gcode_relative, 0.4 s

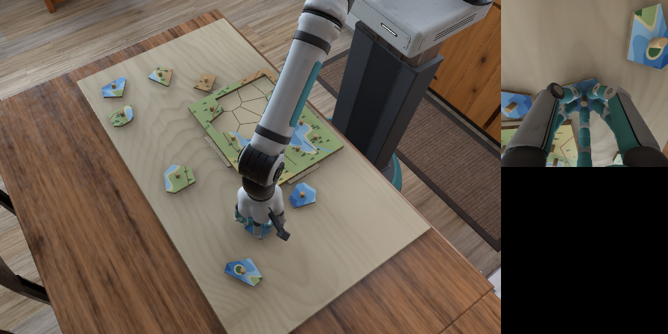R 665 299 38, 0 0 -100, 51 -86 0, 24, tips 0 -20 147, 19 -6 146, 12 16 147, -12 16 146, -19 -7 147. Base. Camera 893 624 907, -28 -45 -85, -83 55 -1

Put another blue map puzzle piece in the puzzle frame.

G91 G1 X-0.8 Y0.0 Z-1.5 A0.0 B0.0 C0.0 S13.6
M100 (thumb) 0.0 6.0 0.0
M100 (index) -4.4 1.4 0.4
M100 (middle) -3.0 -4.1 0.0
M100 (ring) 3.7 -4.8 -0.1
M100 (little) 5.3 2.4 0.4
